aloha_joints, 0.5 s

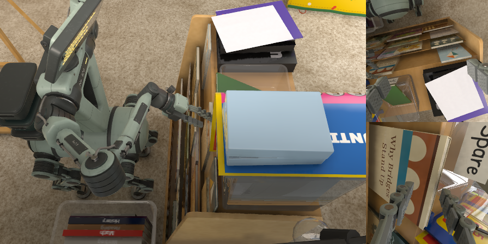R joints 124 42 -120 134 -126 71 11, 551 -119 830, 74 0 -67, 67 0 74, 46. L joints 165 24 -134 68 -30 115 -150, 438 200 1195, 0 0 -100, 0 100 0, 116. Torso joints 209. Camera 527 -669 1739, -5 51 -86, 100 3 -4
[2.885, 0.416, -2.341, 1.187, -0.526, 2.013, -2.611, 1.00, 2.159, 0.724, -2.092, 2.334, -2.205, 1.240, 0.199, 0.40, 0.209]

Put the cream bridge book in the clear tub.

[2.887, 0.416, -2.341, 1.188, -0.526, 2.013, -2.610, 1.00, 2.129, 0.713, -2.094, 2.254, -2.145, 1.189, 0.128, 0.40, 0.209]
